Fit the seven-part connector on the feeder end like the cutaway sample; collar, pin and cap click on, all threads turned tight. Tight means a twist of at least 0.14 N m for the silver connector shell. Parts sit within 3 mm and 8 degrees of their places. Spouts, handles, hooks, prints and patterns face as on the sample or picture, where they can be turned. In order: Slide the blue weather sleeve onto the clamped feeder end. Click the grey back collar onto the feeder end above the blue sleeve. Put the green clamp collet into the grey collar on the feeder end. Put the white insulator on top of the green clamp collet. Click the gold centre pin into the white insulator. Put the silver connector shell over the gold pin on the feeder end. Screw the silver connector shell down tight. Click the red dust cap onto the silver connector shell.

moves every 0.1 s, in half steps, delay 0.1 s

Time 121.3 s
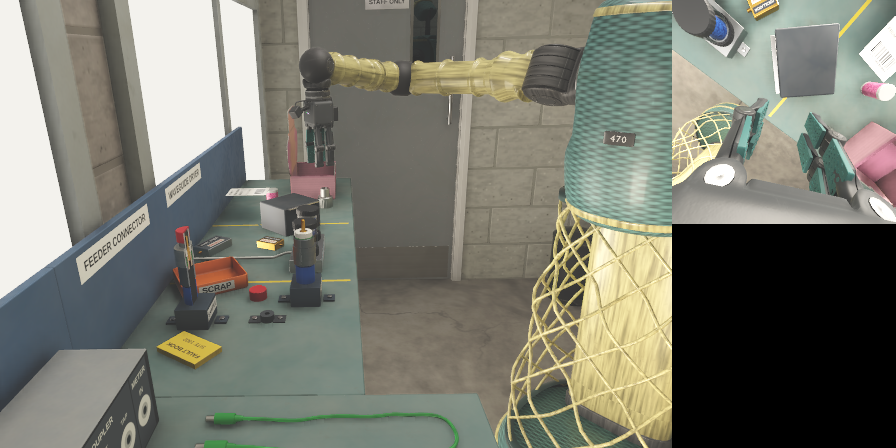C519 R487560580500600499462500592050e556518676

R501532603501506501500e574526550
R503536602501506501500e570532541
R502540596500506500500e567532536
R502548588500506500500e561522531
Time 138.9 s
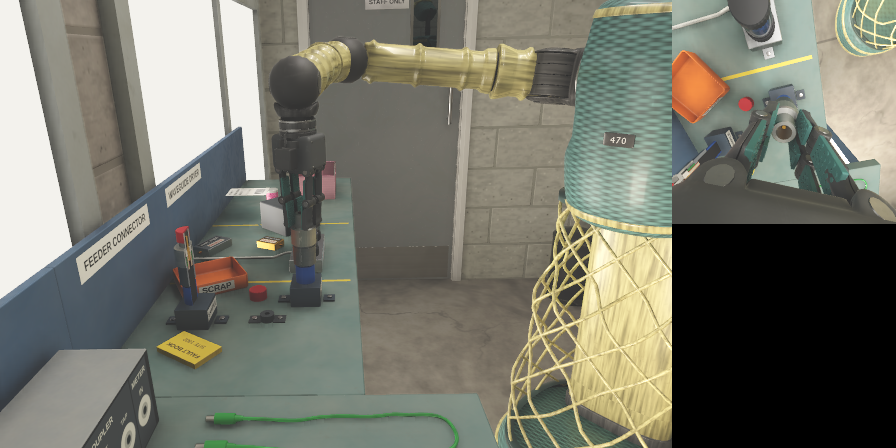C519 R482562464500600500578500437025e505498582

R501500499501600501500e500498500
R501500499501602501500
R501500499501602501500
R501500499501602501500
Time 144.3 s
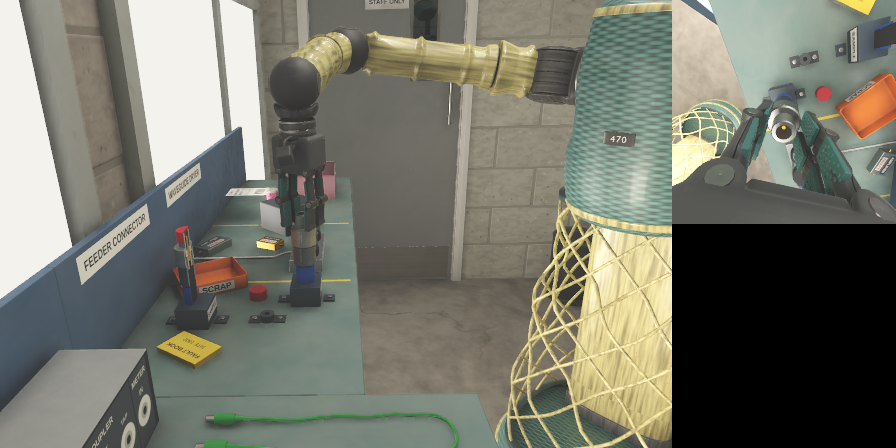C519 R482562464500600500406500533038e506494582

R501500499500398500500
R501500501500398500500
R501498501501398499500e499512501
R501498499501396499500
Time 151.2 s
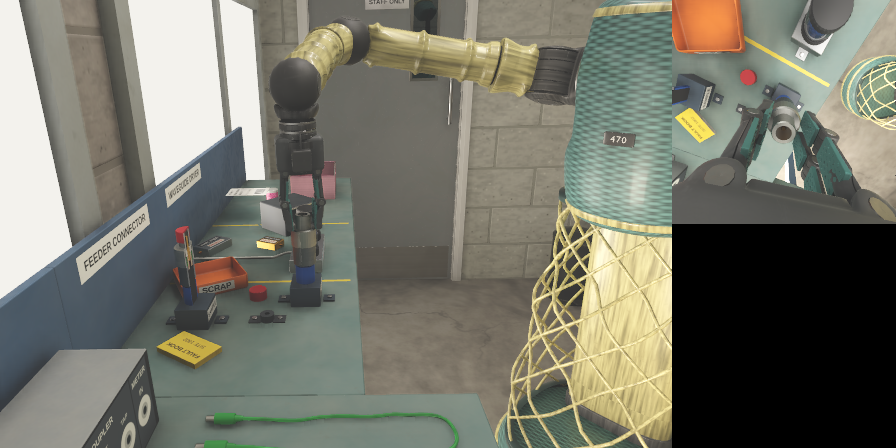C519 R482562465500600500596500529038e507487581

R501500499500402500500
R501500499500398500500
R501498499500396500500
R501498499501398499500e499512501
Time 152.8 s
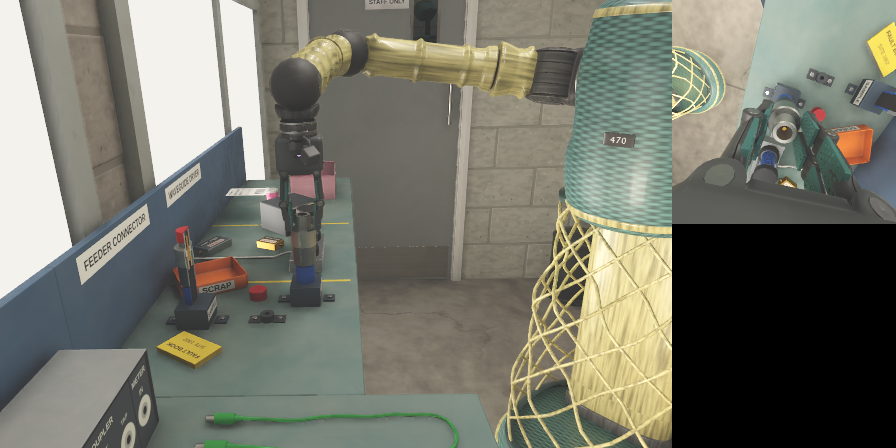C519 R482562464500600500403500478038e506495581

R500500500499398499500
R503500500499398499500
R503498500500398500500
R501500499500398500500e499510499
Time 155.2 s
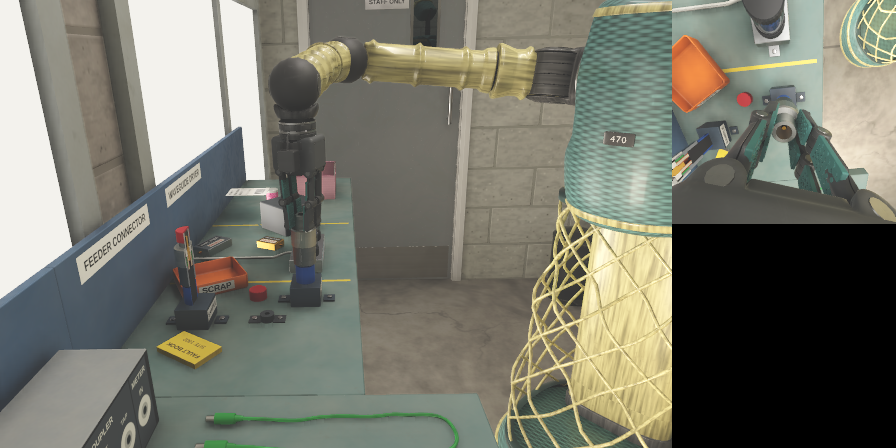C519 R482563464500600500588500453025e505498582

R503500500501594501500
R503500500501602501500e500496497
R503500500501602501500
R503500500501602501500
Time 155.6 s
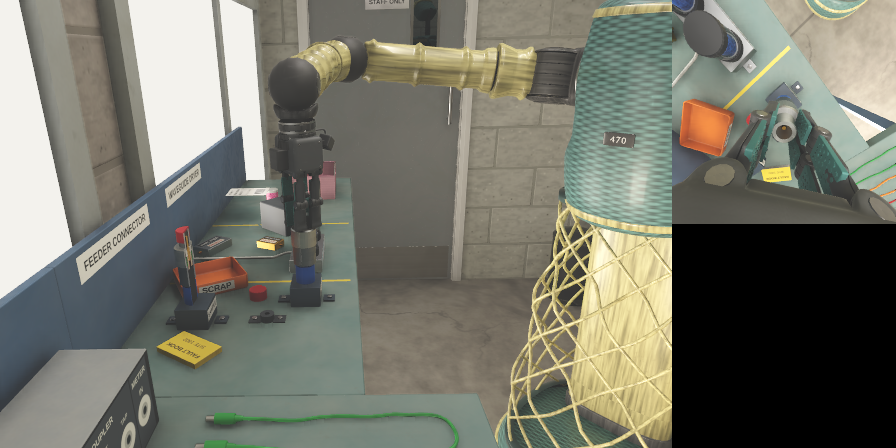C519 R482563464500600499536499407025e505498582

R503500500501600501500e500498497
R503500500501602501500
R501500499503602500500
R501500499503602500500
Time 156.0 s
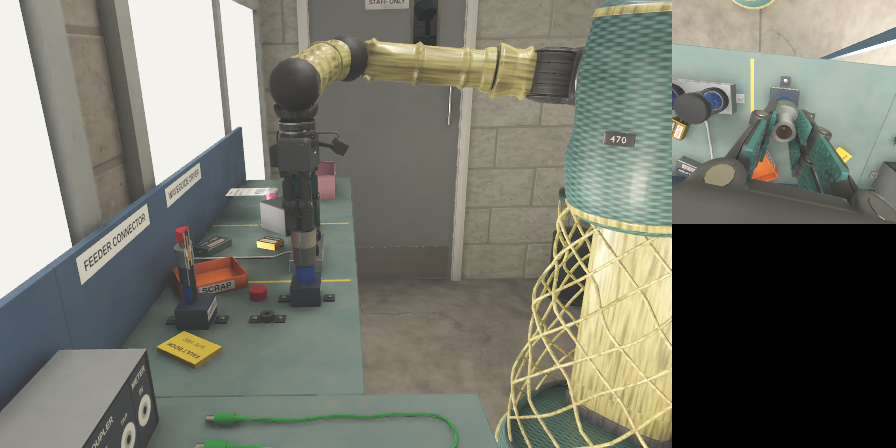C519 R482563464500600499461499408025e506496582

R501500499503602500500e500498494
R501500499503602500500
R501500499501602501500
R501500499501602501500
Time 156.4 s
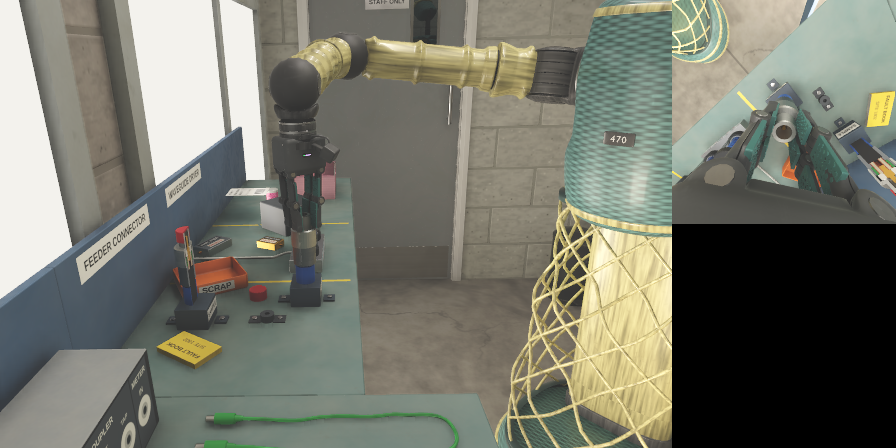C519 R482563464500600499408500461025e506495582

R501500499501602501500e500498497
R501500499501602501500
R501500499501600501500
R501500499501602501500
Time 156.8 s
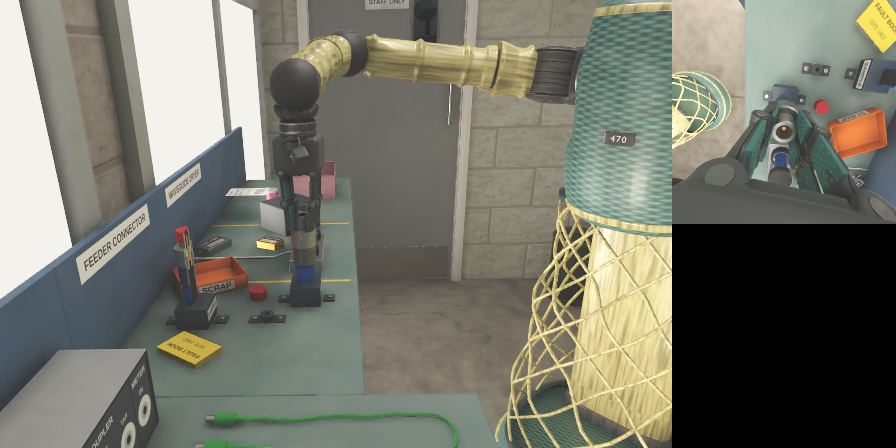C519 R482563464500600500407500537025e506494581

R501500499501602501500
R501500499501602501500e501494499
R501500499501598501500
R501500499501584501500
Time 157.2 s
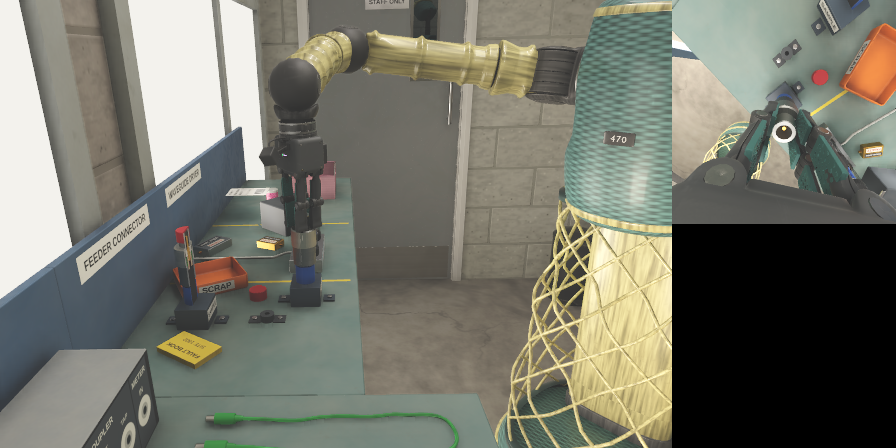C519 R482563464500600499459501591025e506492581

R501500499501568501500
R501500499501560501500e500498497
R501500499503560500500
R500500500503560500500
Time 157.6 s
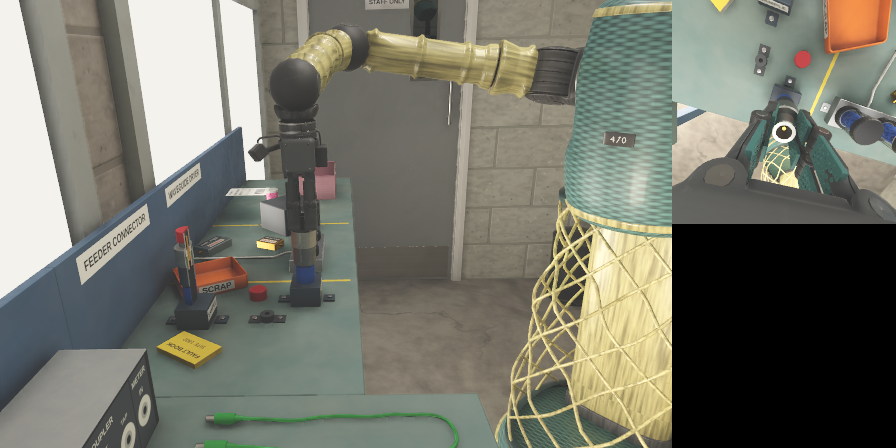C519 R482563464500600499508501600025e506491581

R501500499501558501500
R501500499501546501500
R501500499500528500500
R501500499500514500500
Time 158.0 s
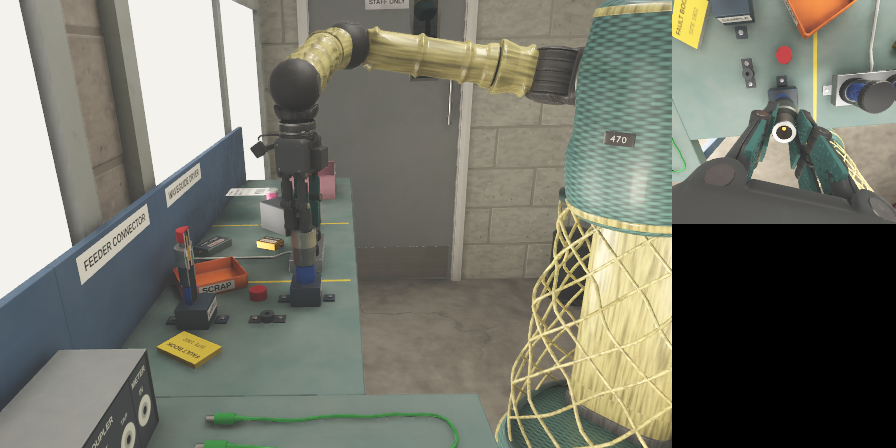C519 R482563464500600500542500591025e506489581

hold
hold
hold
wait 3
R500500500500504500517
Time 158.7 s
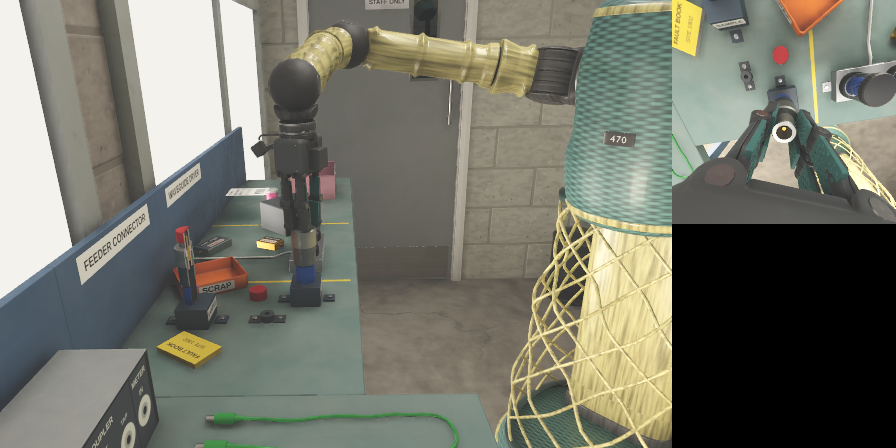C519 R482563464500600500545500590025e506489581

hold
hold
R503498500
hold
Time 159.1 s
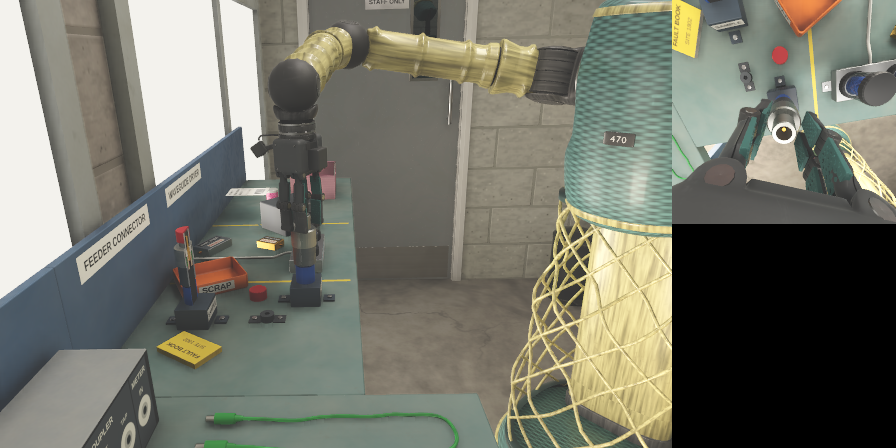C519 R482563464500600500546500589042e506489581

hold
hold
R501488499500500500506
R500476500500498500500e500500503
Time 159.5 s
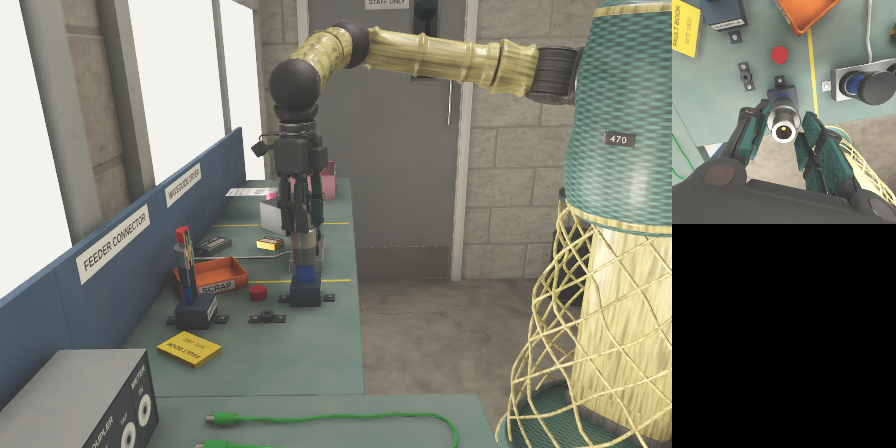C519 R482562464500600500546500589042e506489581

R495462503500494503500
R488456508502486504500
R479464511502476504500
R471482517503468505500
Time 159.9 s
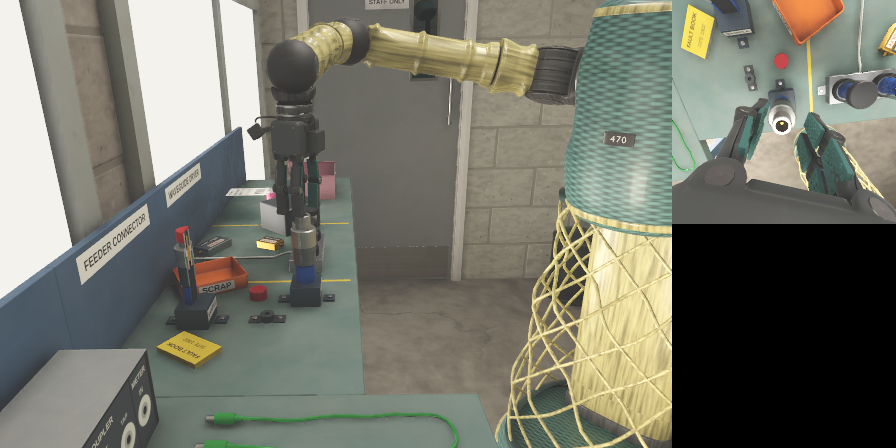C519 R480554466498600501536500593048e507487582

R466496517502464507500
R467502516502464507500
R472508513500464508500
R475510510500464508500
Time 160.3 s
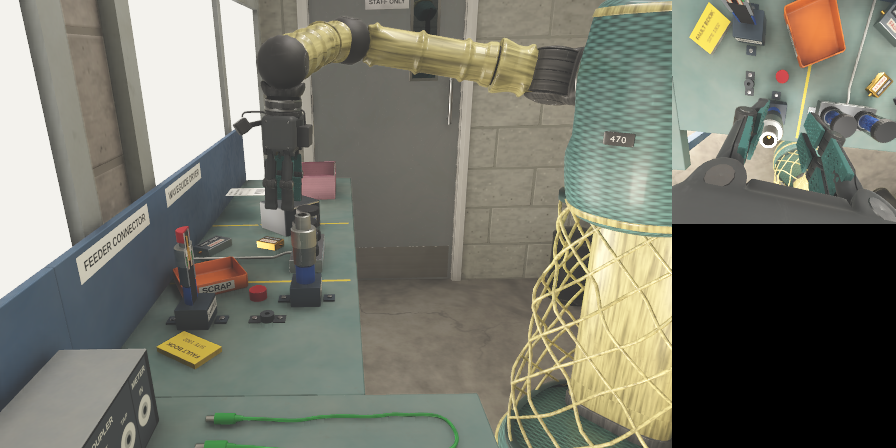C519 R472554470492600500509500600048e507487585

R478512510500464508500
R478516507500464508500
R481518507499464507500
R482520505498464509500
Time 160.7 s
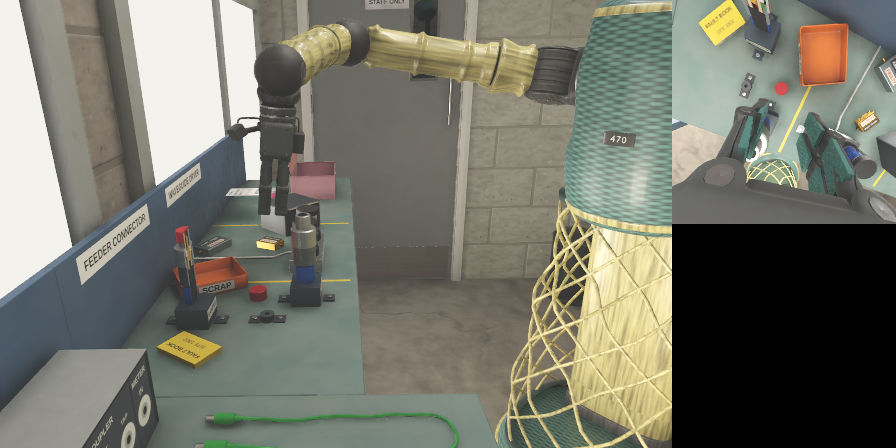C519 R467558471486599498482500598048e507489588

R483520504498464509500e500520521
R487520502496464507500
R487522502496464507500
R489524501496464507500
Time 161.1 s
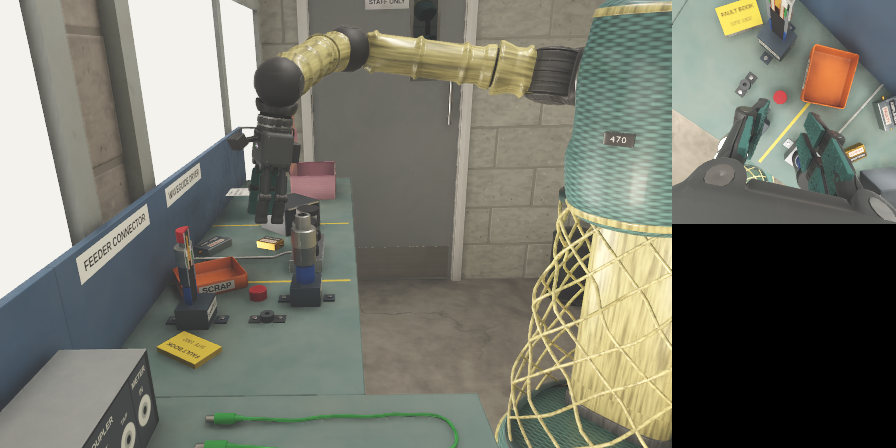C519 R464562472482598491455500590048e507492592

R490524499495462506500
R490524499495462506500
R490524499495464506500
R493526499495464506500
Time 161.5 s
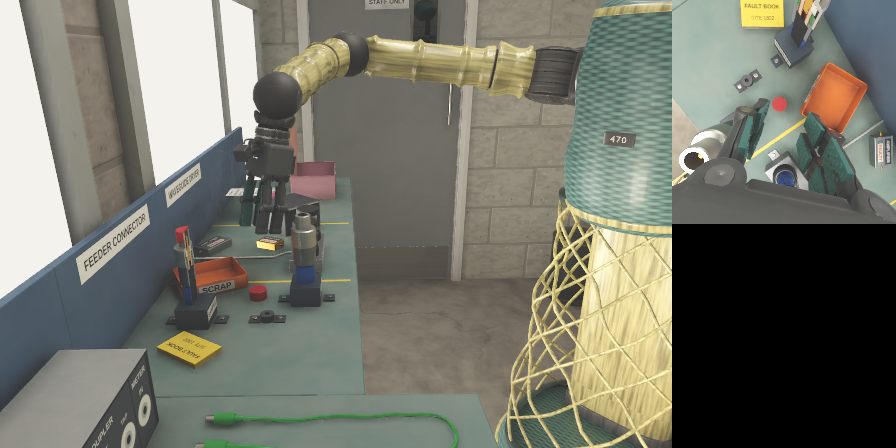C519 R461568472481597483432500573048e507496596

R494526497493464505500
R494526495493464505500
R494528495493464505500
R496530496492464503500
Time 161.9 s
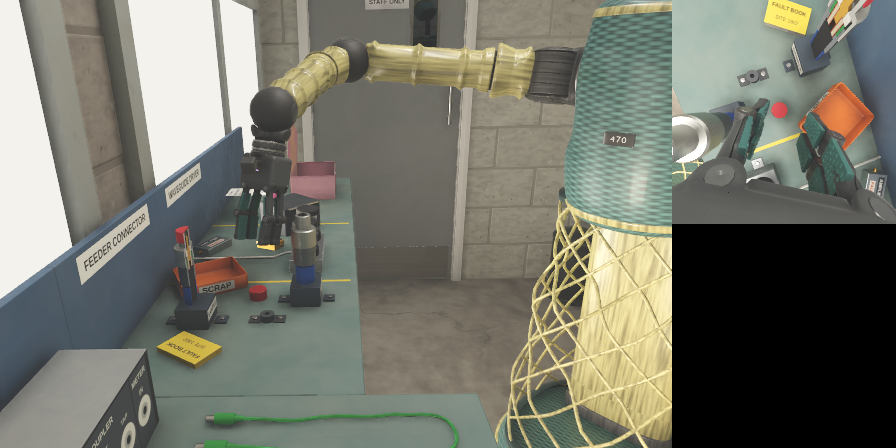C519 R460574471483595473414500552048e508500599

R496530496492464503500
R497532495492464503500
R500534492493464502500e499534504
R500532492493466502500
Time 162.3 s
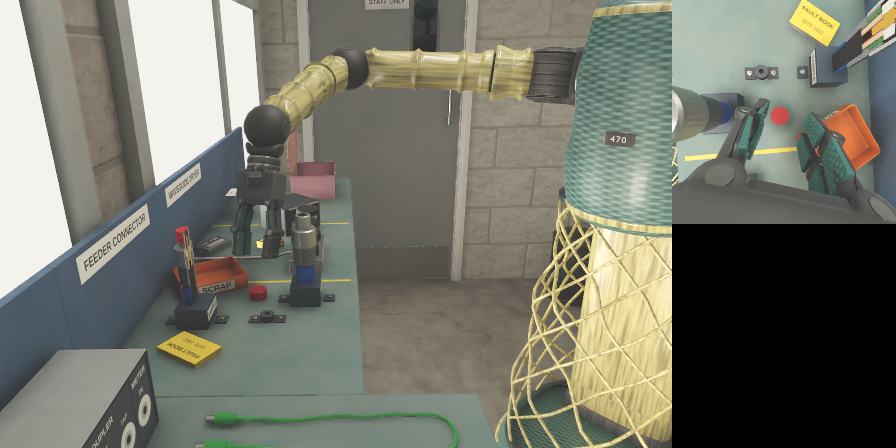C519 R459581470490593465404500526048e508506600

R500532494493472502500
R500528494494478500500
R500522494497488500500
R503516494
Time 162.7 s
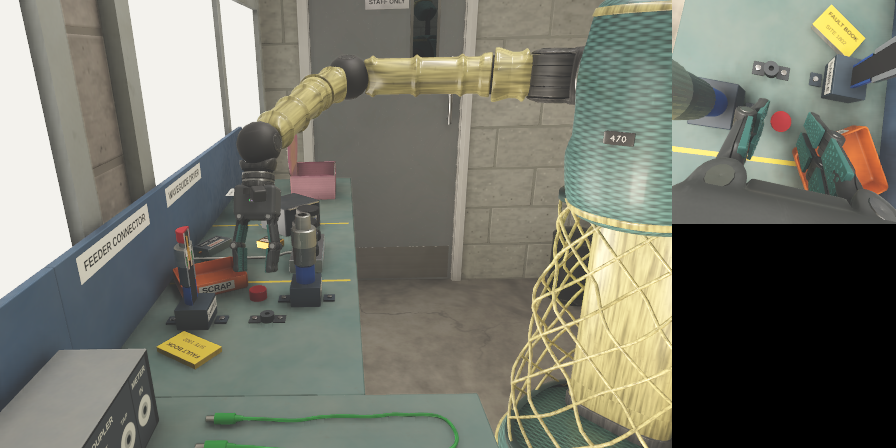C519 R458588469496592460400500510048e507510600

R503510497500498500500
R501502499
hold
hold
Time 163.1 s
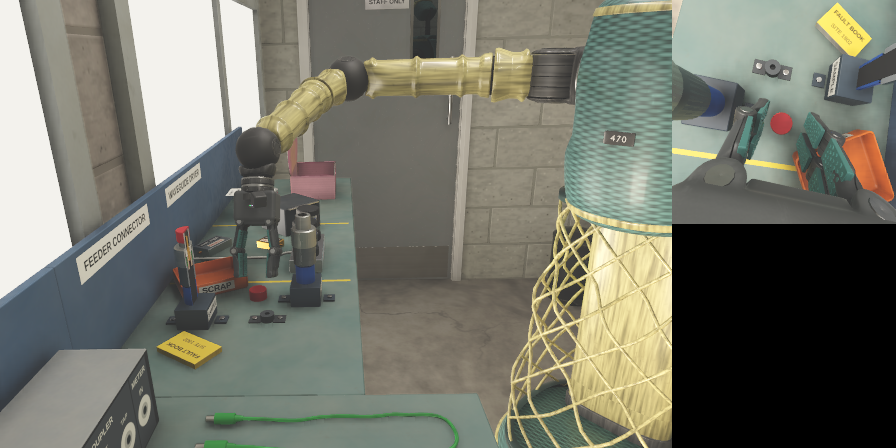C519 R458589469496592460400500509048e507511599

hold
R501506493
R499516489
R501528484
R501532484
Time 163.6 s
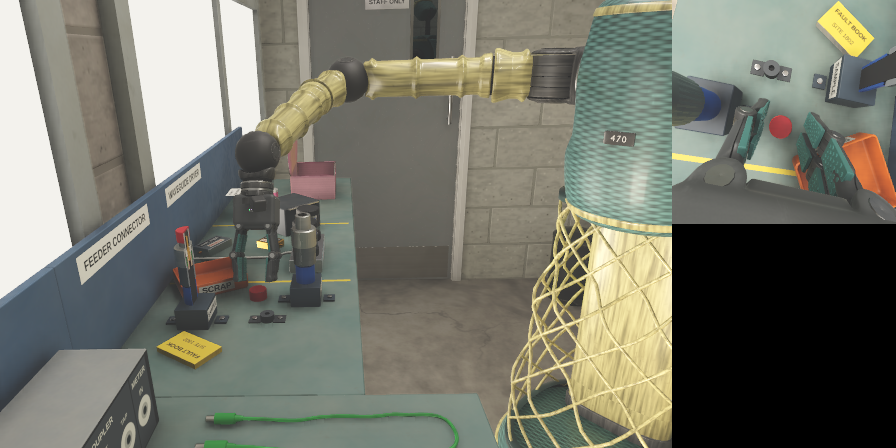C519 R458593467496592460400500509048e507512597

R501526487
R501518493
R501508496
hold
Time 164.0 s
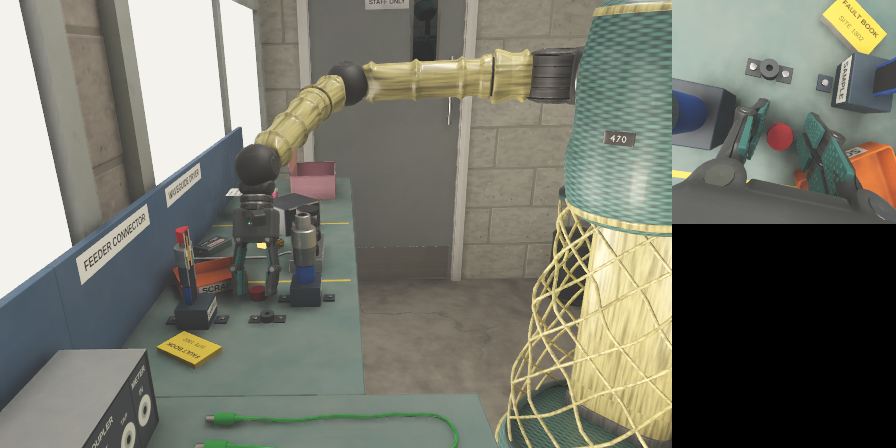C519 R458597465496592460400500509048e506514594

hold
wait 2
R501500499500500500460
R501500499500500500460
R500498500500500500460
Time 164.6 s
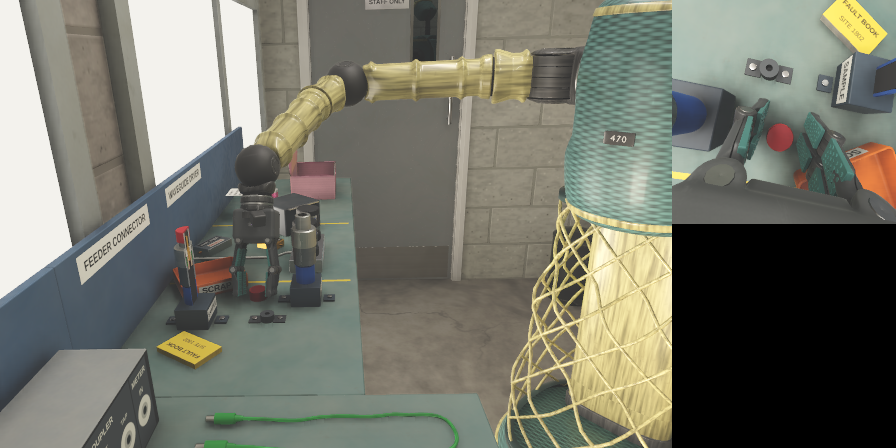C519 R458597465496592460400500509043e506514594

R501498501499500501466
hold
hold
R500494500
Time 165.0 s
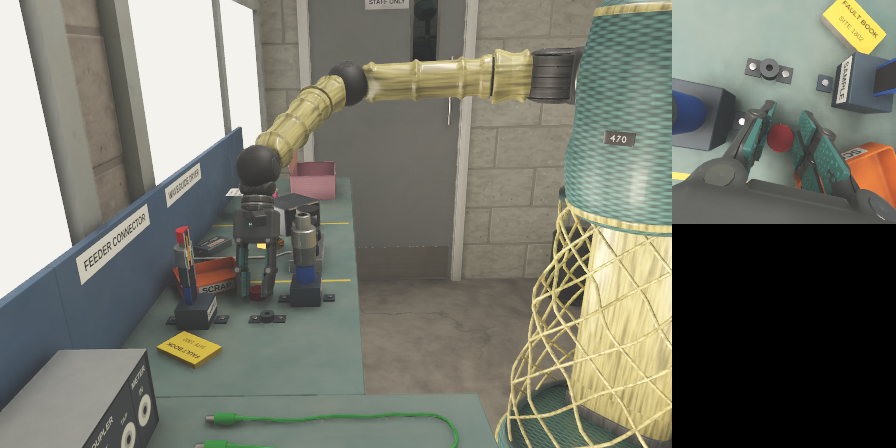C519 R458597465496591459400500509032e506514595

R502484504
R503466511500504500500
R504446517501510499500
R508426521501518499500
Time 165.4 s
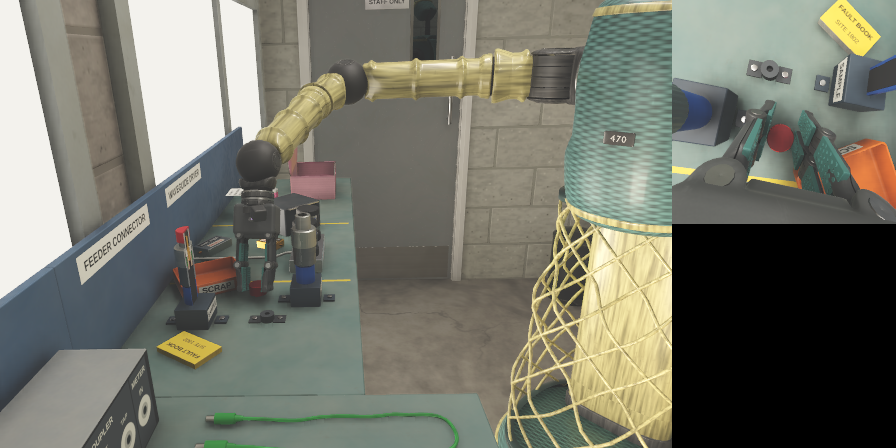C519 R458592467495591459401500511032e507511598

R515408522500524500500
R522400520500528500500e511464539
R527398518500532500500
R533402511501532499500
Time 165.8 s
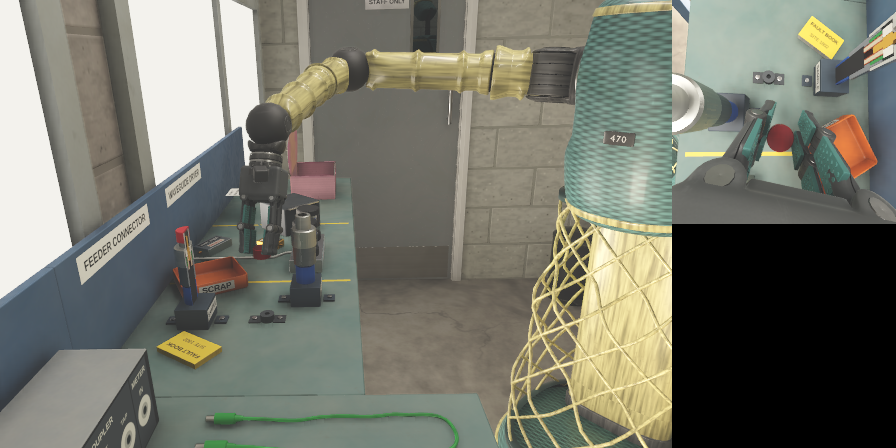C519 R462572471487591461405500530032e509502607

R540404506501532499500
R549410499503532500500
R558418493501532501500
R564436485500528500500
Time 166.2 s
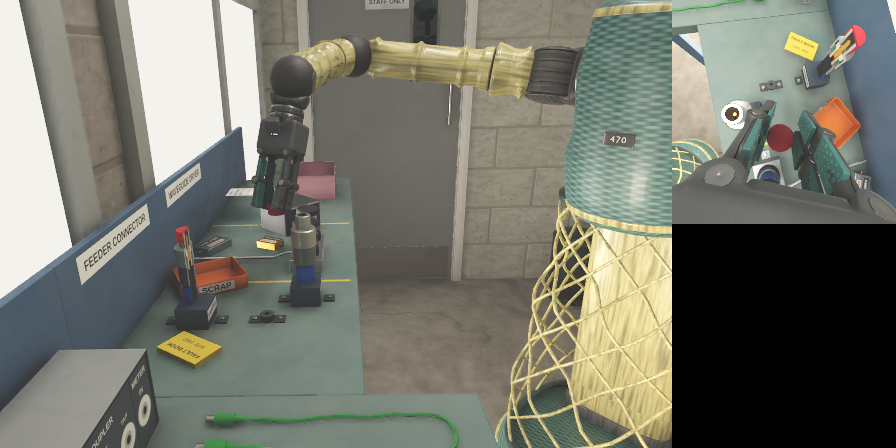C519 R473550472477591466417500555032e511493609

R565462478500522500500e498482482
R553492477501514499500
R536518481501510499500
R519528488
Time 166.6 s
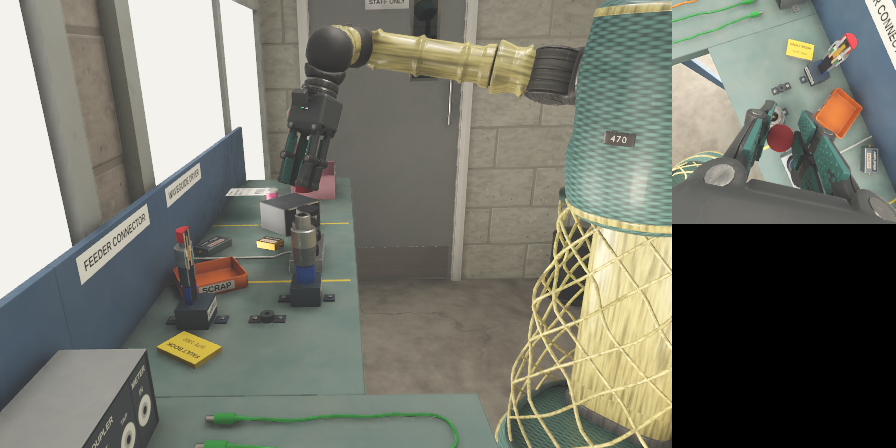C519 R483546468474591469424500565032e510490605

R511522494500502500500
R505510497
R501502499
hold
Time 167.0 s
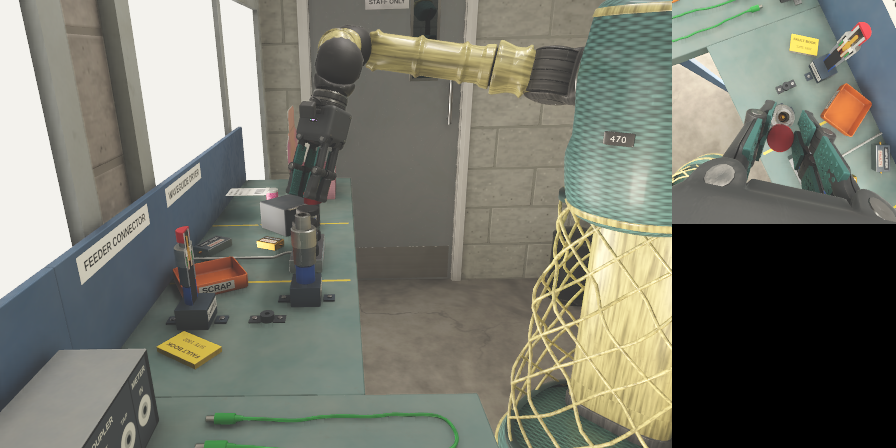C519 R485550467473591470425500566032e510491604

R500500500
hold
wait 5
R494500489
R485502481
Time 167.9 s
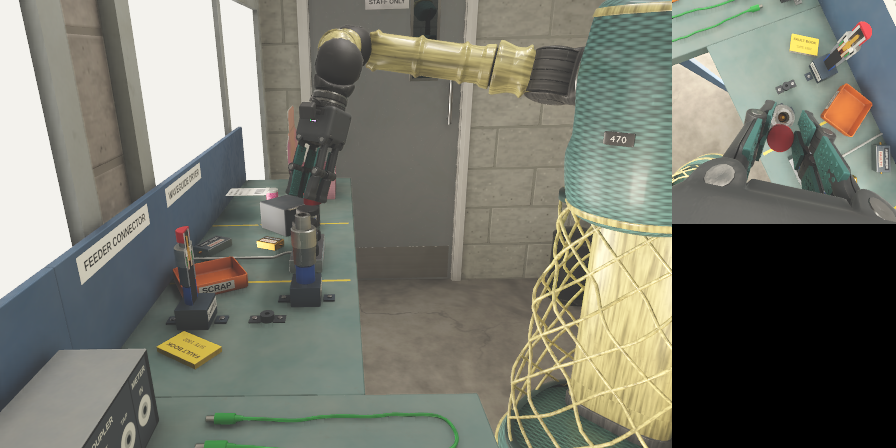C519 R485550467473591470425500566032e510491603

R480508477
R482514478
R489516485
R497514495
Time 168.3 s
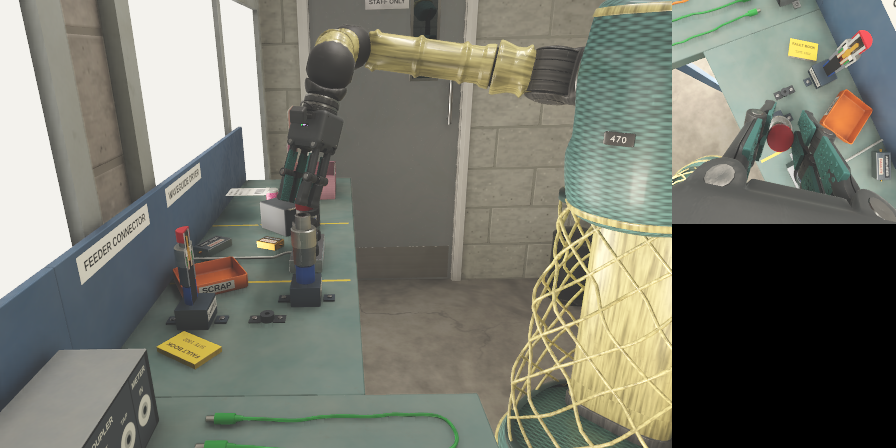C519 R481552462473592470425500566032e509491598

R500512500
R501510501
R500506500
R501504499
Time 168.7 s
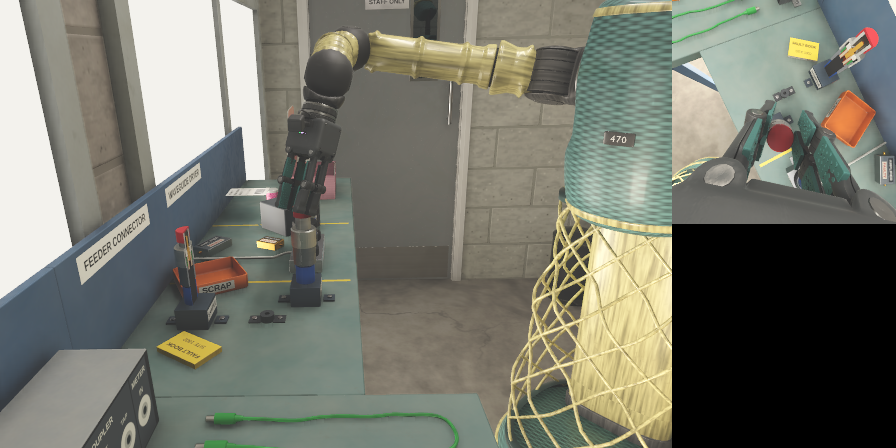C519 R480555462473591470425500566032e508492599

hold
hold
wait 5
R500506497
R500514497
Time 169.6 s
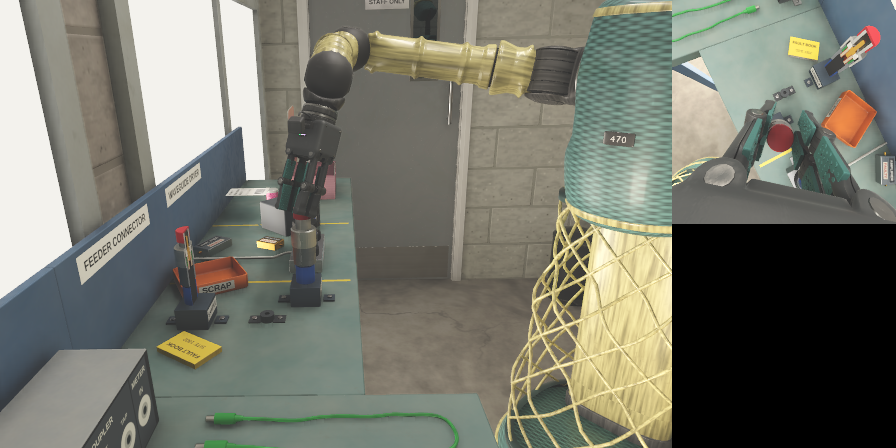C519 R480555462473591470425500566032e508492598

R500520497
R498524496500502500500
R497526495
R495532493499504501500
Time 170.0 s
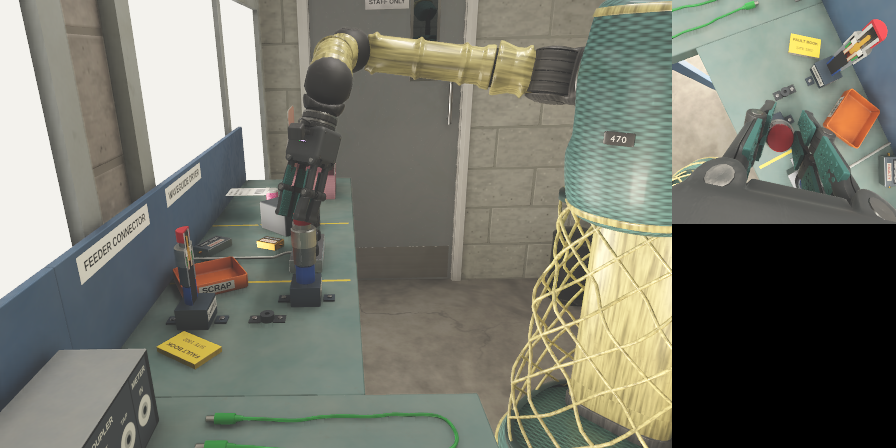C519 R480558462473592470426500567032e508493598

R495538493
R494542492e497520495
R494544492e497520495
Re497518495
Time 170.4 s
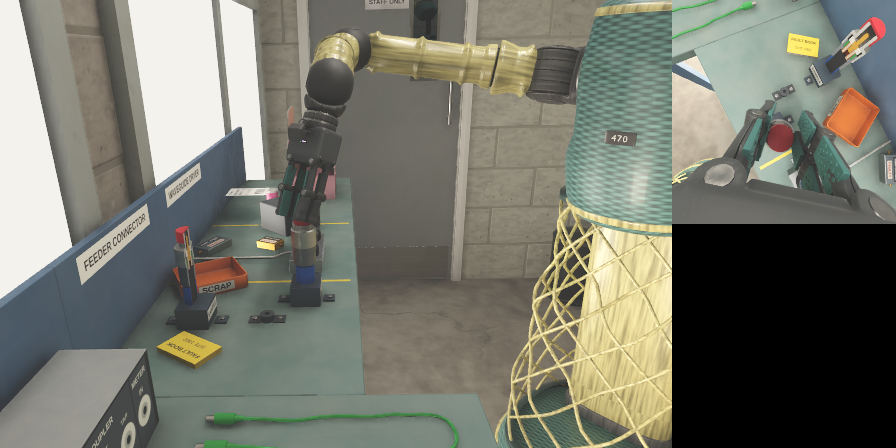C519 R480558462472591470427499568032e508493597

hold
hold
R495536493499502499500
R495530493
R497518495499504499500
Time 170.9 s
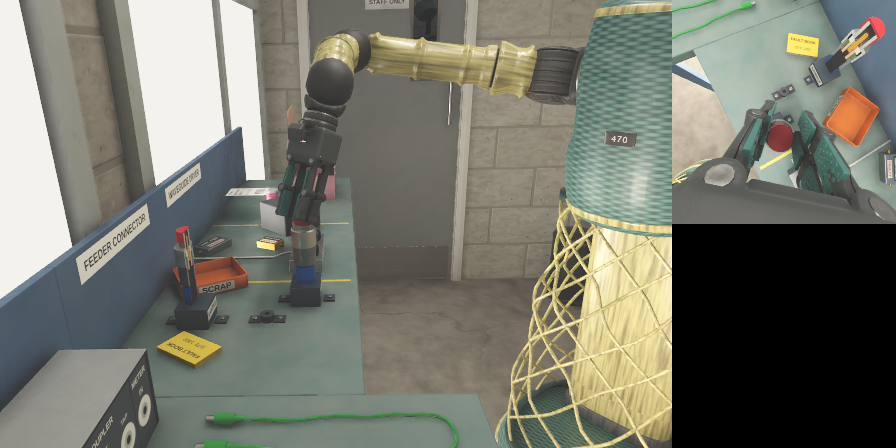C519 R480558462472591471427500568032e508493597

R498506496
R501500496
R501496496500502500500
R501494496
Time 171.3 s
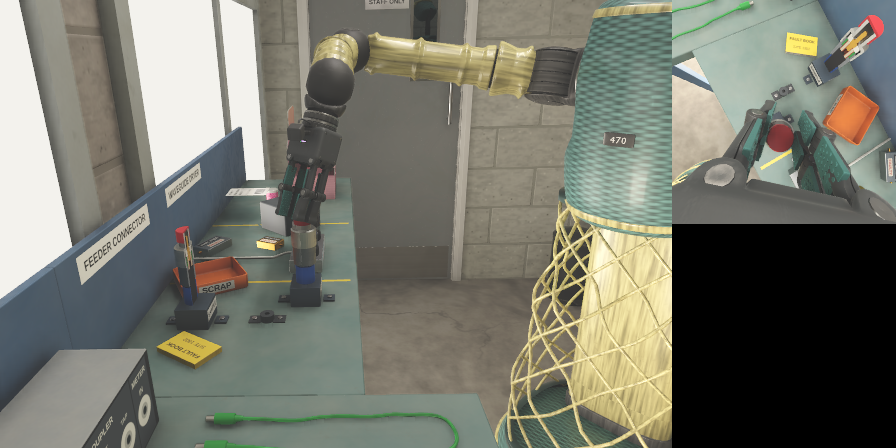C519 R480558462471591471428499569032e508493597

hold
hold
R501494496499500499538
hold
hold
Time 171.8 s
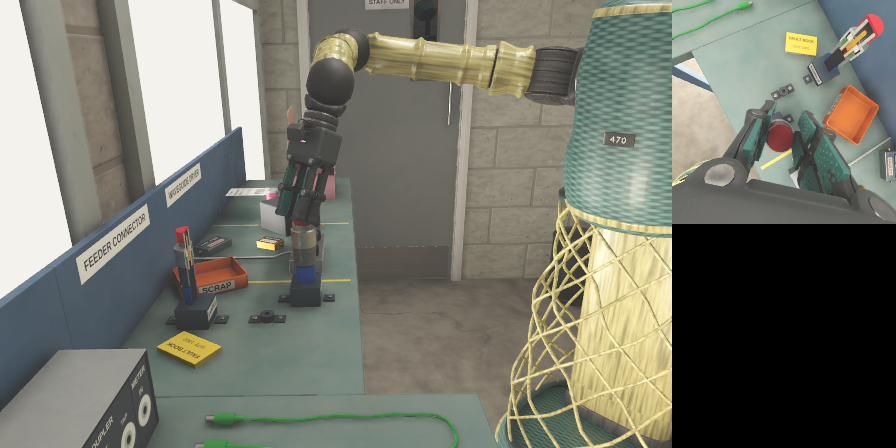C519 R480558462472591471428500570044e508492597

hold
hold
hold
R501494501
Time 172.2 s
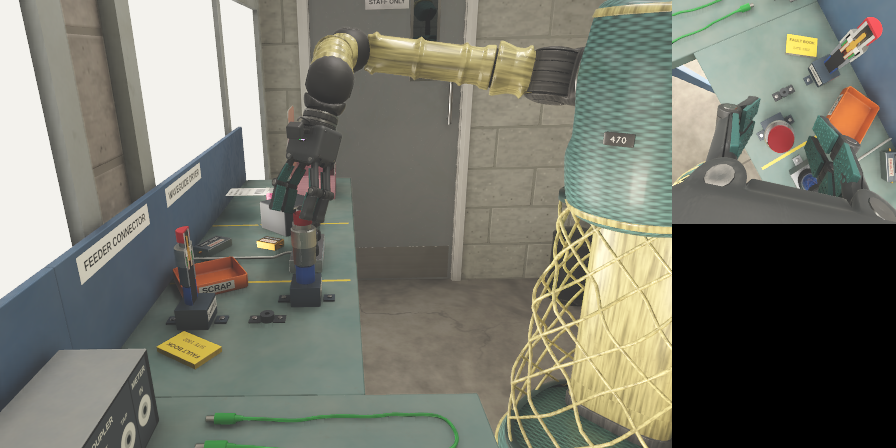C519 R480558462472591471428500570070e508492597

R503484500
R507466507
R516448515
R525444525
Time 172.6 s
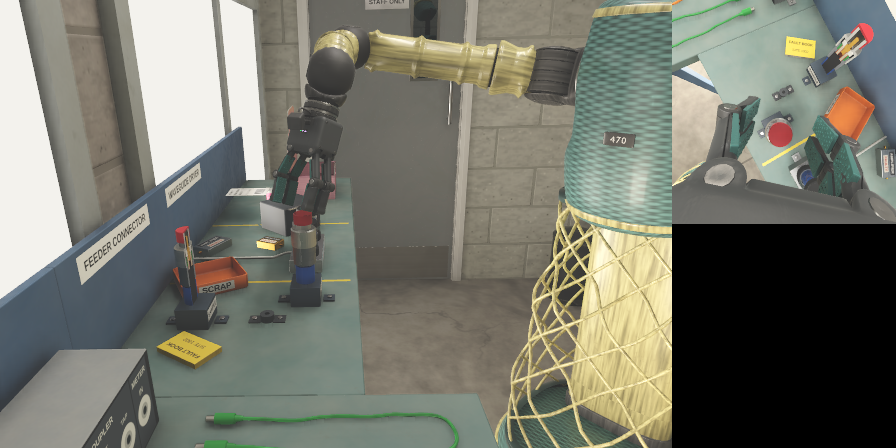C519 R482551464472591471428500570070e509490600

R531452531e509492535
R528468528
R520482520
R512492511
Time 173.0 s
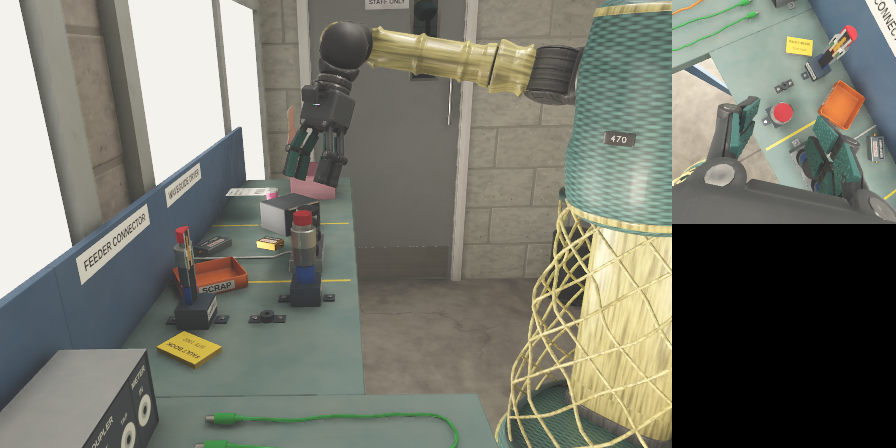C519 R487543470472591471428500570070e511488606

hold
hold
hold
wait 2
R501500501
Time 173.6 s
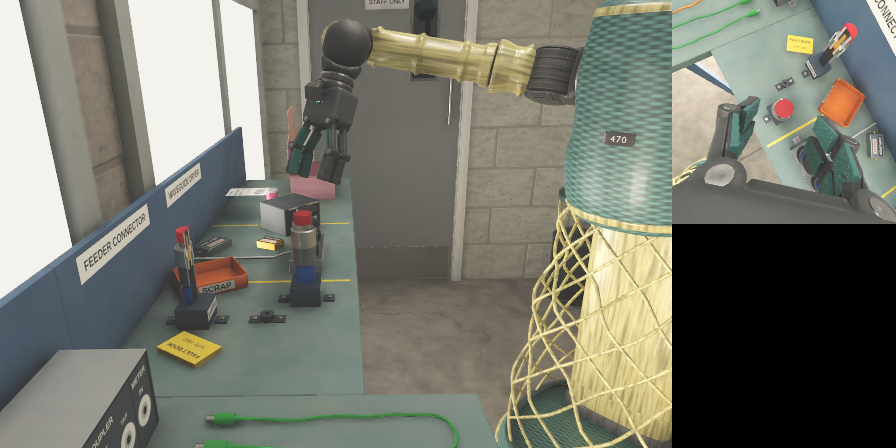C519 R488543470472591471428500570070e511488607

hold
hold
hold
hold
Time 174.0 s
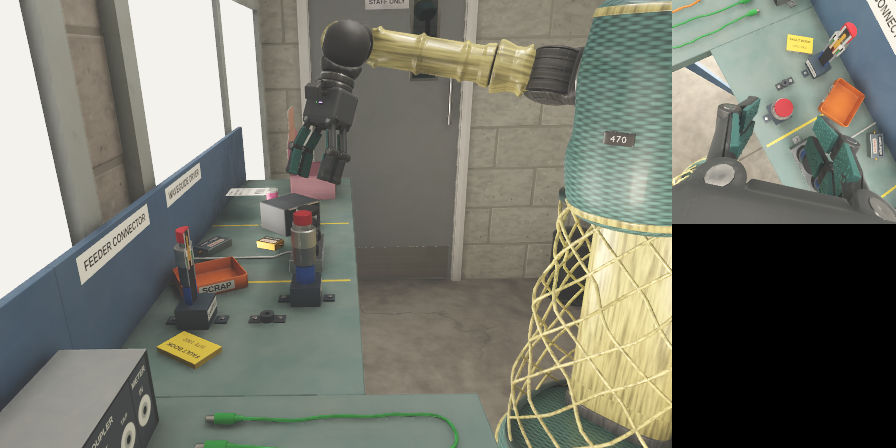C519 R488543471472591471428500570070e511488607

hold
hold
hold
hold
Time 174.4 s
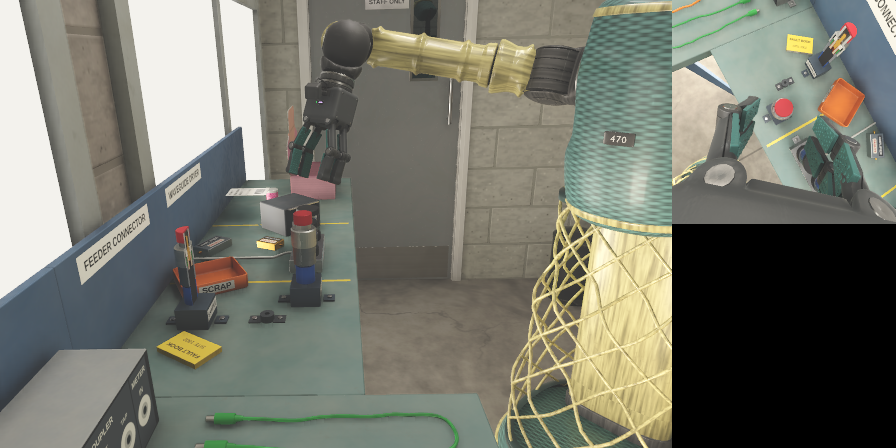C519 R488543471472591471428500570070e511488607

hold
hold
hold
hold
